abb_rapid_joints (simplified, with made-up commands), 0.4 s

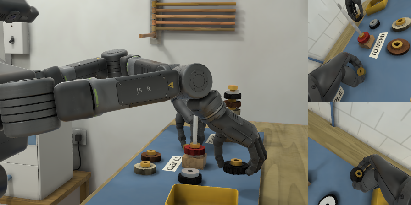R joints 111 16 -93 57 89 -57 41, 712 -28 947, -4 27 -96, 99 14 0, 47, tips 15 15 124, 21 77 126, 4 76 126, -12 71 121, -27 72 109. L joints 123 60 -111 102 98 -50 4, 554 246 897, 0 0 -100, -81 59 0, 21, tips 14 -28 124, 23 -64 125, 6 -64 125, -10 -43 56, -22 -42 51. Torso joints 173. Camera 766 -897 1233, -26 95 -18, 96 27 1
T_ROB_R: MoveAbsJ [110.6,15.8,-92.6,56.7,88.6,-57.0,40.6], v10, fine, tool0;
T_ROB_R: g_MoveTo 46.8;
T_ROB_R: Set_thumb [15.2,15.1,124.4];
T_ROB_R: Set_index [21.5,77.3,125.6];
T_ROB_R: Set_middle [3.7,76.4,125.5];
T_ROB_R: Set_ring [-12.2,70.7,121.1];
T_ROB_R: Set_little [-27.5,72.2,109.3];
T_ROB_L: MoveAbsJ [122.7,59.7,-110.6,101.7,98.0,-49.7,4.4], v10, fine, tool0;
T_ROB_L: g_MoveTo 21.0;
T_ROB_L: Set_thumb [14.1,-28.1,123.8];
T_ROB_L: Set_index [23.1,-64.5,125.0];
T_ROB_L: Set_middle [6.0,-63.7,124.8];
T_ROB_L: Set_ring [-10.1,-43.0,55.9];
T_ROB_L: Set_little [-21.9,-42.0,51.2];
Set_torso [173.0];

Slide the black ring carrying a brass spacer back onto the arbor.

T_ROB_R: MoveAbsJ [117.2,12.3,-90.3,48.7,93.9,-64.1,35.5], v200, fine, tool0;
T_ROB_R: g_MoveTo 32.1;
T_ROB_R: Set_thumb [16.1,29.9,122.3];
T_ROB_R: Set_index [21.0,67.7,124.4];
T_ROB_R: Set_middle [3.9,71.1,124.4];
T_ROB_R: Set_ring [-12.2,70.9,121.1];
T_ROB_R: Set_little [-27.4,72.0,109.3];
T_ROB_L: MoveAbsJ [122.7,59.7,-110.7,101.7,97.9,-49.7,4.4], v10, fine, tool0;
T_ROB_L: g_MoveTo 5.5;
T_ROB_L: Set_thumb [16.2,-43.1,119.9];
T_ROB_L: Set_index [21.6,-53.6,121.9];
T_ROB_L: Set_middle [5.9,-59.9,123.1];
T_ROB_L: Set_ring [-10.2,-43.2,55.7];
T_ROB_L: Set_little [-21.3,-41.3,51.4];
